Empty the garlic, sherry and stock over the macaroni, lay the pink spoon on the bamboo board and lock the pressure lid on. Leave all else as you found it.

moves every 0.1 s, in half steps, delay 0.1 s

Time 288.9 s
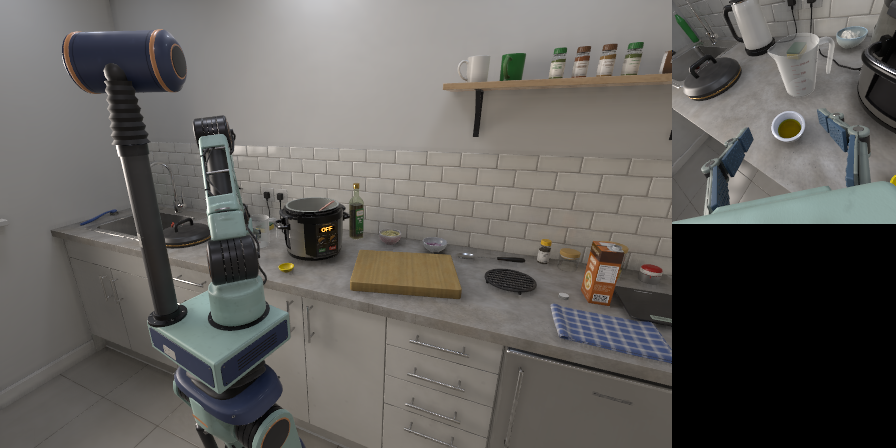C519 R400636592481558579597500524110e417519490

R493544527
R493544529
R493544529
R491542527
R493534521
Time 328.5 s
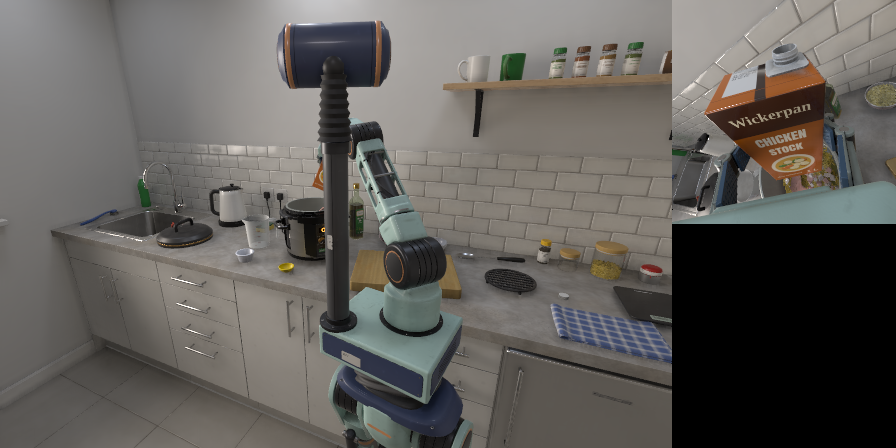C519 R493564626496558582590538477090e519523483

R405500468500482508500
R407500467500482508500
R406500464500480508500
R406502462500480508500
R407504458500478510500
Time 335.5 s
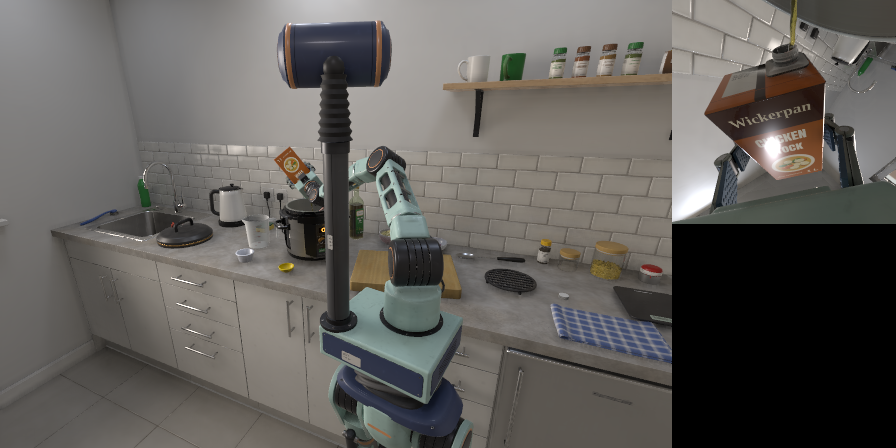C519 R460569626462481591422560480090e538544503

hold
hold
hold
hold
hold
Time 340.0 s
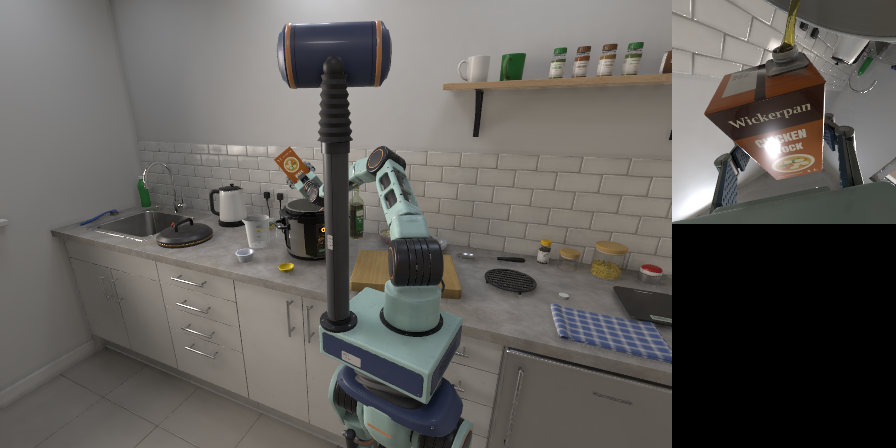C519 R460569626462481591422560480090e538544503

hold
hold
hold
hold
hold
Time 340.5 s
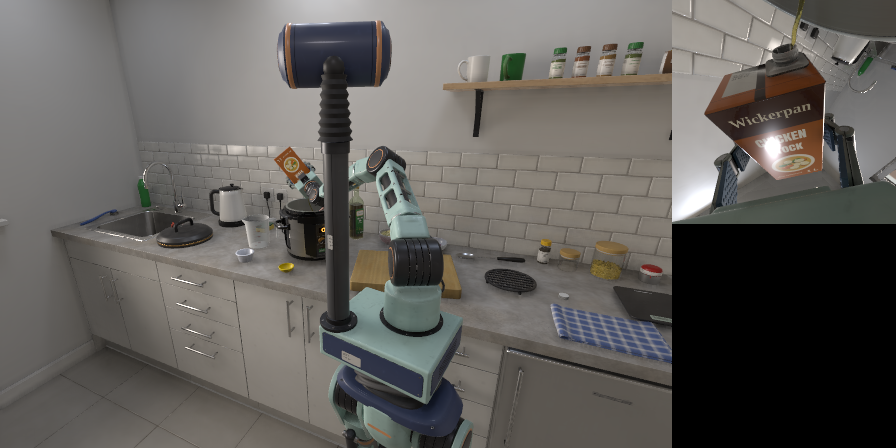C519 R460569626462481591422560480090e538544503

hold
hold
hold
hold
hold
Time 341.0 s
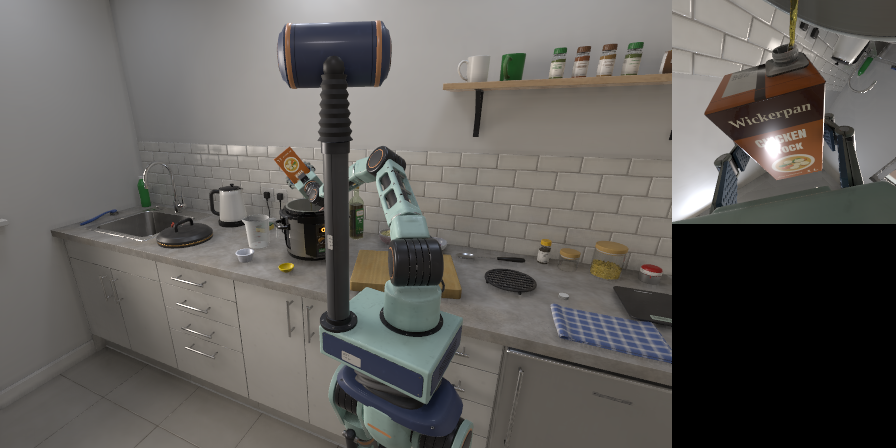C519 R460569626462481591422560480090e538544503

hold
hold
hold
hold
hold
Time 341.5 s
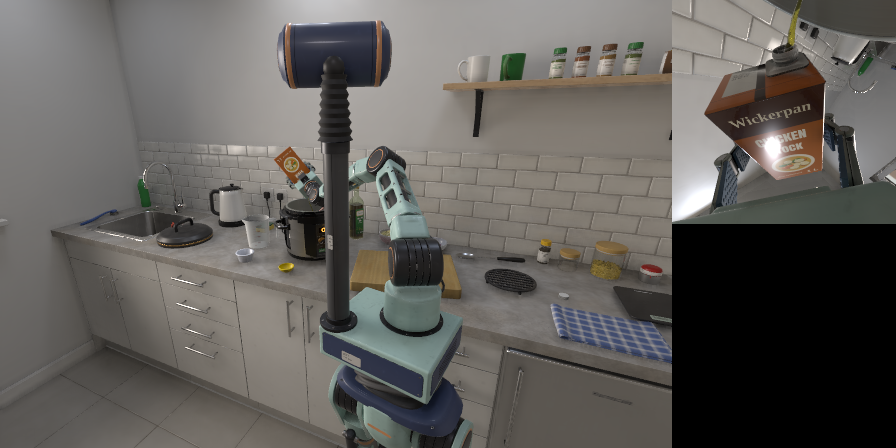C519 R460569626462481591422560480090e538544503

hold
hold
hold
hold
hold
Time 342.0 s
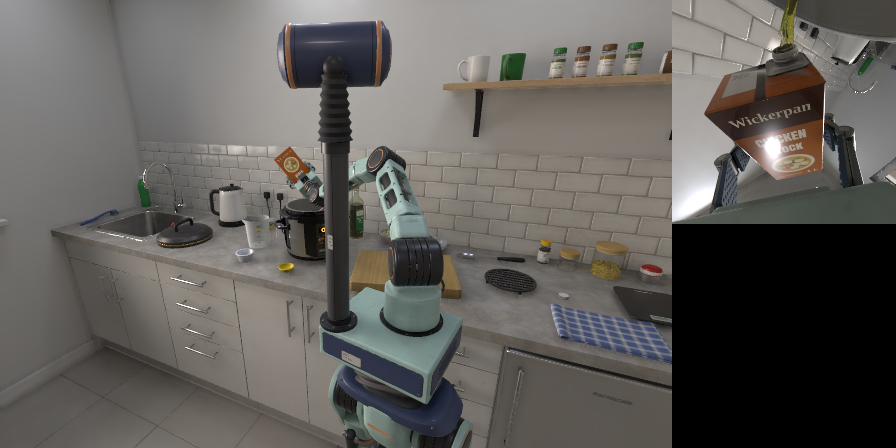C519 R460569626462481591422560480090e538544503

hold
hold
hold
hold
hold
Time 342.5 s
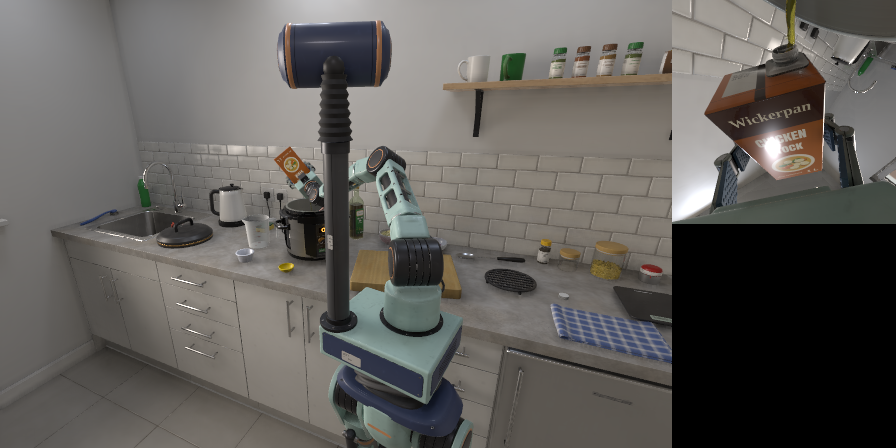C519 R460569626462481591422560480090e538544503

hold
hold
hold
hold
hold
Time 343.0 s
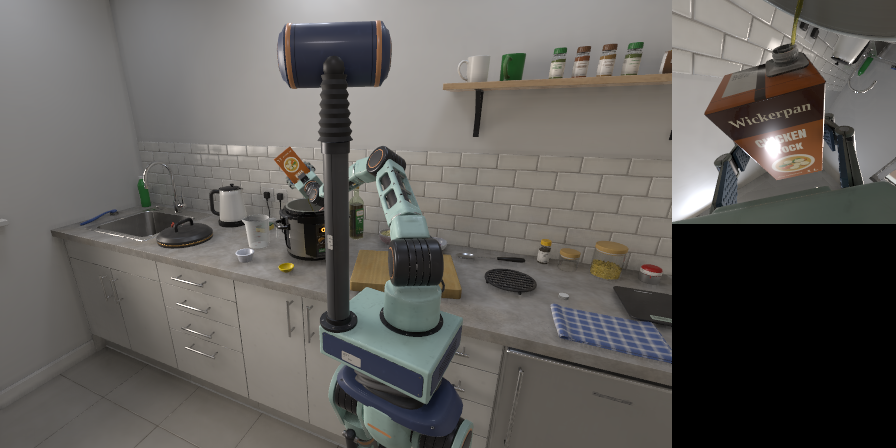C519 R460569626462481591422560480090e538544503

hold
hold
hold
hold
hold
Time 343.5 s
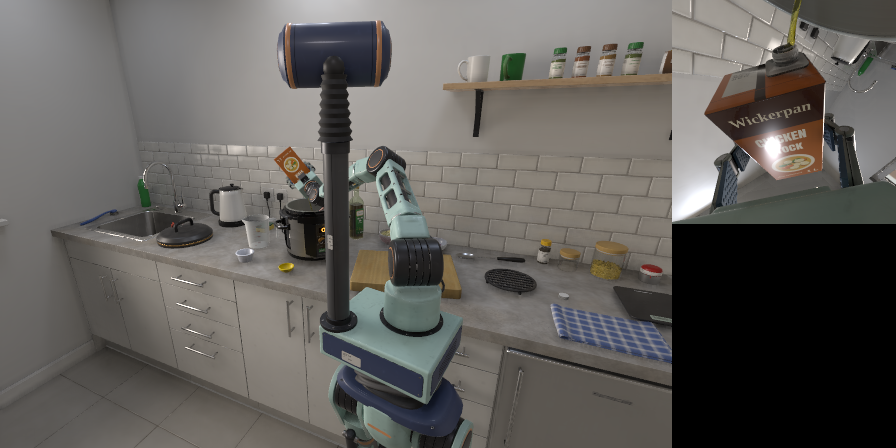C519 R460569626462481591422560480090e538544503

hold
hold
hold
hold
hold
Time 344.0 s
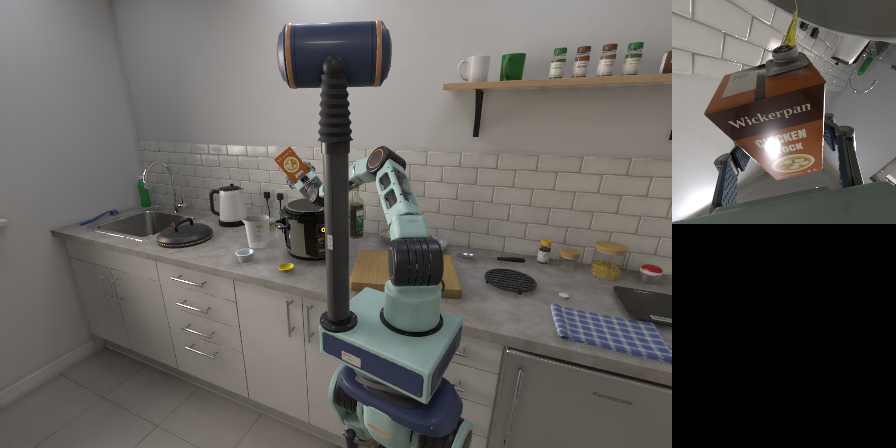C519 R460569626462481591422560480090e538544503

hold
hold
hold
hold
hold
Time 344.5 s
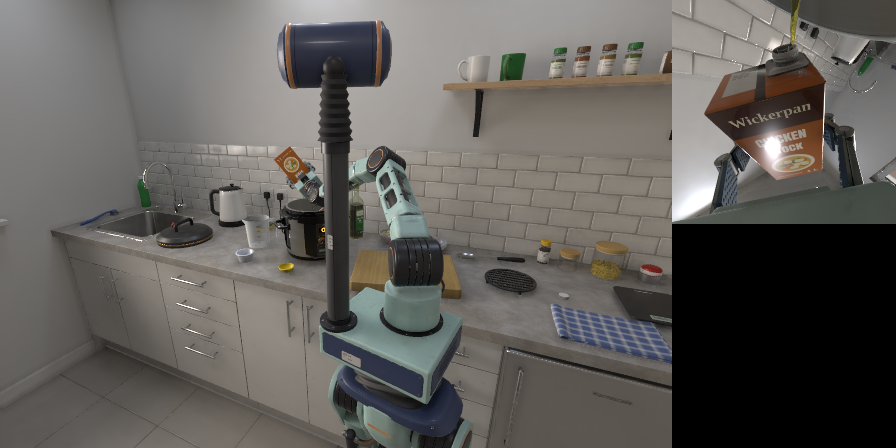C519 R460569626462481591422560480090e538544503

hold
hold
hold
hold
hold
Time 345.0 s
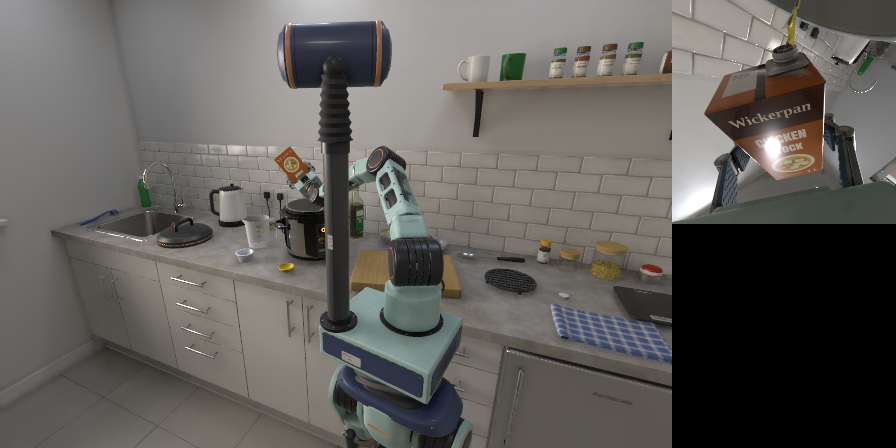C519 R460569626462481591422560480090e538544503

hold
hold
hold
hold
hold
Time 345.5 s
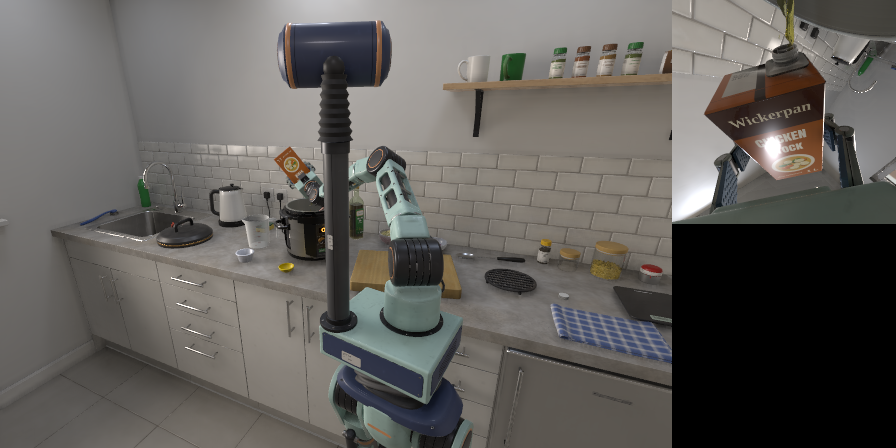C519 R460569626462481591422560480090e538544503

hold
hold
hold
hold
hold
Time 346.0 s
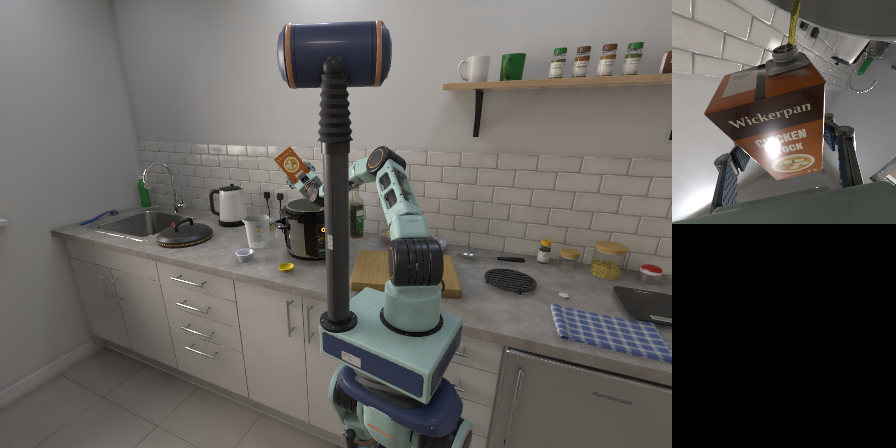C519 R460569626462481591422560480090e538544503

hold
hold
hold
hold
hold
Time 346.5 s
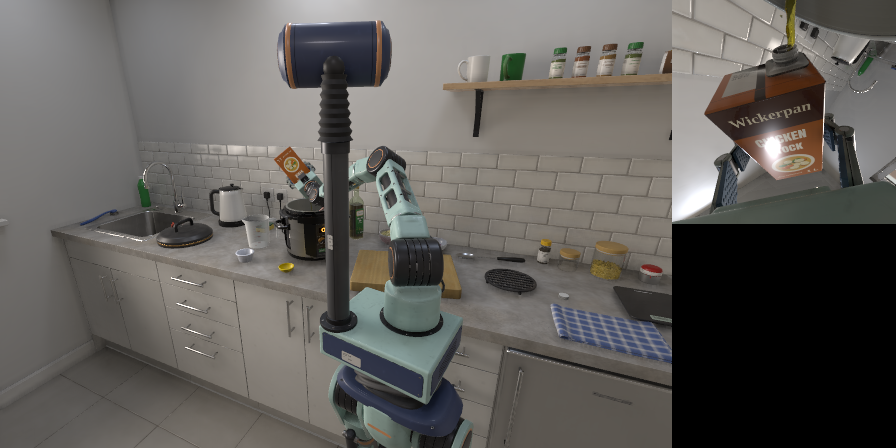C519 R460569626462481591422560480090e538544503

hold
hold
hold
hold
hold
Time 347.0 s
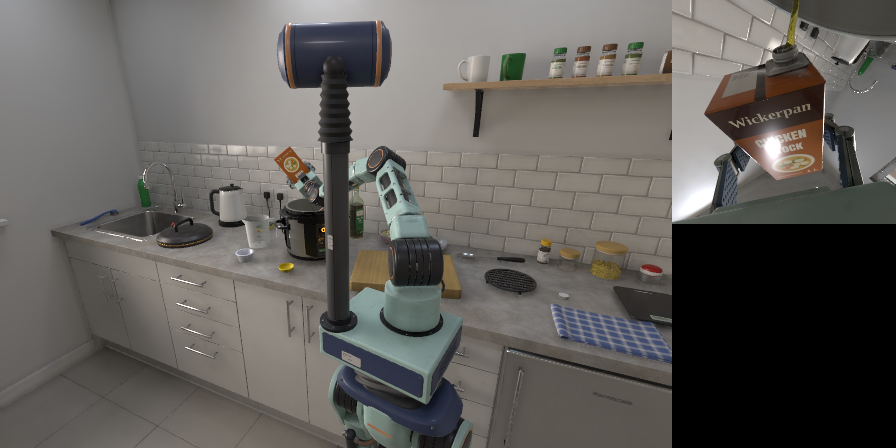C519 R460569626462481591422560480090e538544503

hold
hold
hold
hold
hold
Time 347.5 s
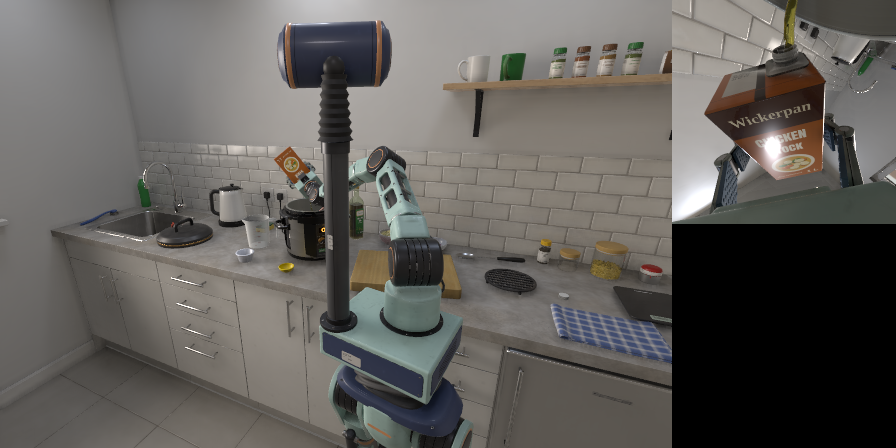C519 R460569626462481591422560480090e538544503

hold
hold
hold
hold
hold
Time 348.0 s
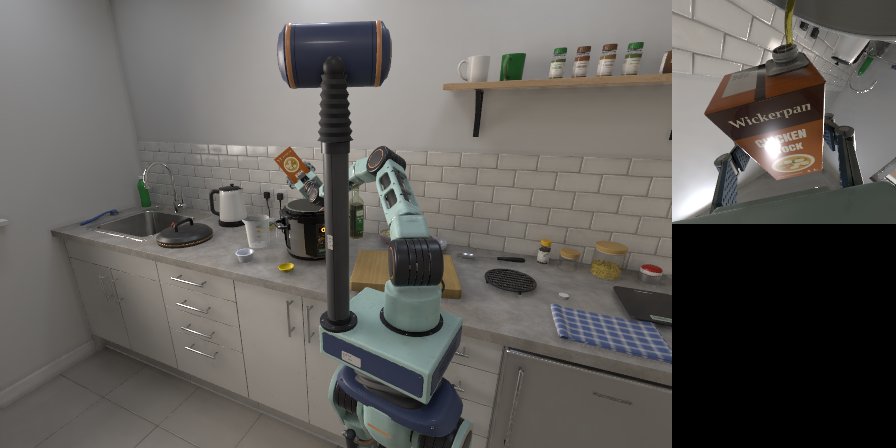C519 R460569626462481591422560480090e538544503

hold
hold
hold
hold
hold
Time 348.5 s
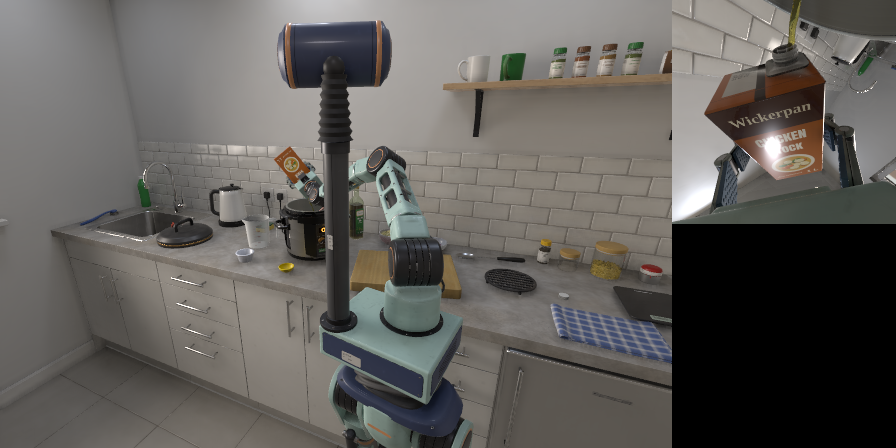C519 R460569626462481591422560480090e538544503

hold
hold
hold
hold
hold
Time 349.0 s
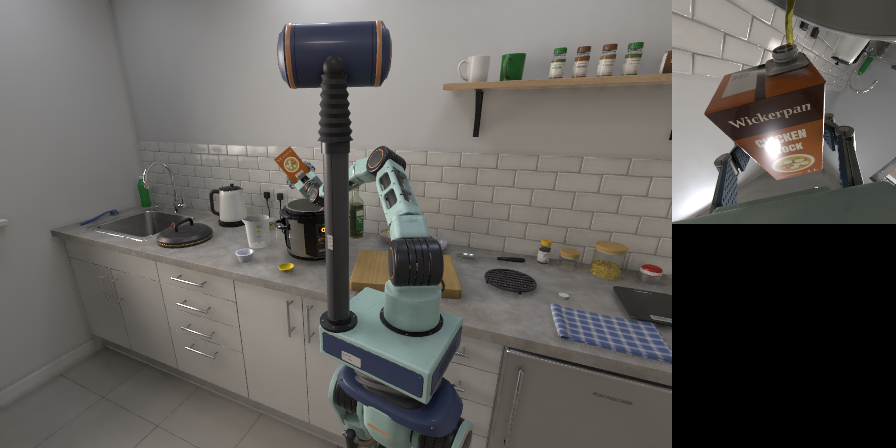C519 R460569626462481591422560480090e538544503

hold
hold
hold
hold
hold
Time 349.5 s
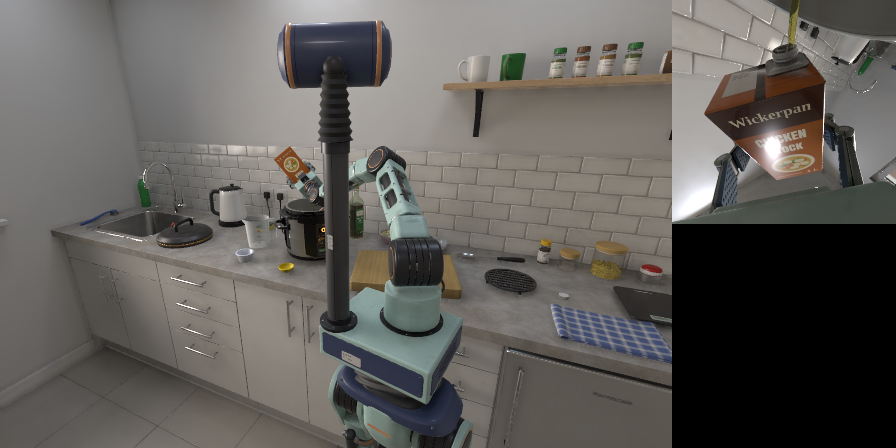C519 R460569626462481591422560480090e538544503

hold
hold
hold
hold
hold
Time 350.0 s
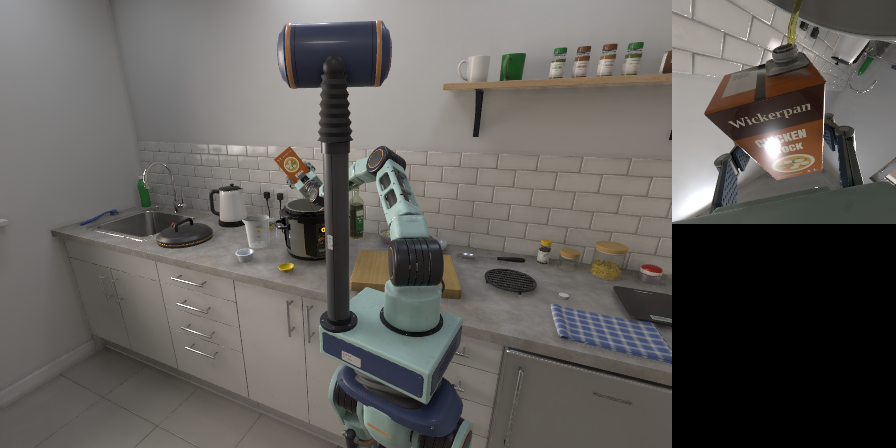C519 R460569626462481591422560480090e538544503

hold
hold
hold
hold
hold
